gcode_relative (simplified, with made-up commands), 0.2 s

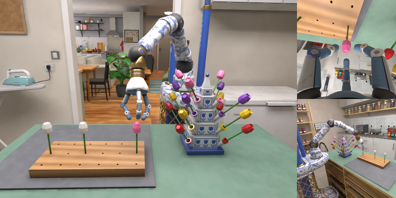R 628 -296 189, 47 0 -88, 30 94 16, 45, tips 0 -31 146, 26 15 146, -27 15 147. Base. Camera 1289 -275 452, -96 3 -28, 3 100 1

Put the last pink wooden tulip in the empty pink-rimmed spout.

G91 G1 X6.2 Y0.1 Z-11.6 A0.0 B0.0 C0.0 S45.3
